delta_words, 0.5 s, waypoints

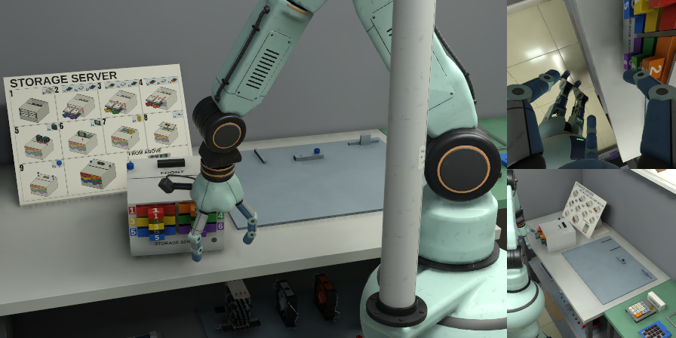R -56 660 1105, -3 98 21, 50 -16 85, 103, tips 0 -60 147, 52 30 147, -51 30 147. Base. Camera 763, 1 43 90, 100 -2 0

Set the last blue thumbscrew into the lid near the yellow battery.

R left 7 up 1 away 16 tipaway 0 open 1t500500500i500500500m500500500 B500500500
